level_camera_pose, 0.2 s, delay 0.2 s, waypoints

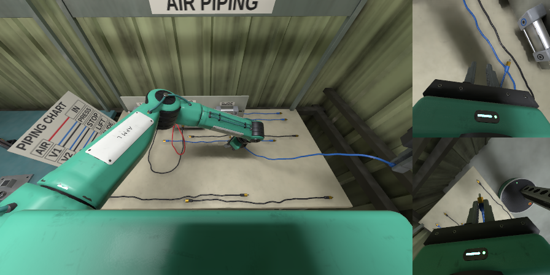R 526 346 164, 15 98 -9, -50 0 -86, 13. L 116 621 422, -40 87 30, 61 1 79, 24. Base. Head 0 53. Camera 690, 0 80 60, 100 0 0
R632587291515598491450500414013 L529655355460587530561501579024 B500500500 E500500

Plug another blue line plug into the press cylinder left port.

R632587291514599491450499413000 L538655371465587536572501569024 E504501
